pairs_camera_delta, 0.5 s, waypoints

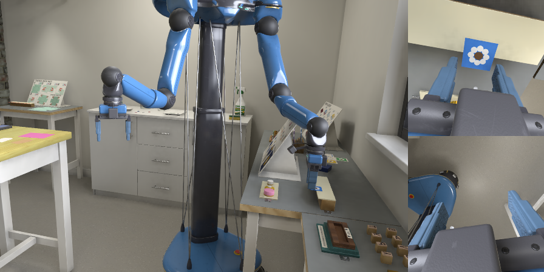R -339 4 1182, -4 97 22, -95 3 -30, 94. L 416 183 1223, -4 98 22, -24 20 -95, 55. Base. Camera 1318, 4 -97 -22

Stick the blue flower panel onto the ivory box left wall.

R: position x=+0 y=+0 z=+0 | L: position x=-1 y=+8 z=+2 rotation rx=-0.1 ry=+0.0 rz=+0.0 | base forward=+0 left=+0 turn_left=+0.0
